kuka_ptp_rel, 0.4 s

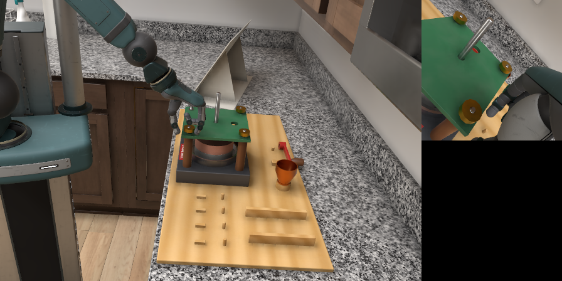R joints -79 2 133 8 0, 133 433 1090, 0 1 -100, 20 98 1, 20, tips 16 22 124, 15 71 125, 7 44 74. Torso joints 700. Base. Camera 980 180 1556, -82 31 -49, 31 95 8

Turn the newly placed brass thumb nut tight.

PTP_REL {A1 -4.80, A2 2.04, A3 -2.68, A4 0.76, A5 -0.16}
GRIP(20.0)
SET_index({index_x 0.4, index_y 1.0, index_z -0.2})
SET_base({forward 0.1, left 0.0, turn_left -0.05})
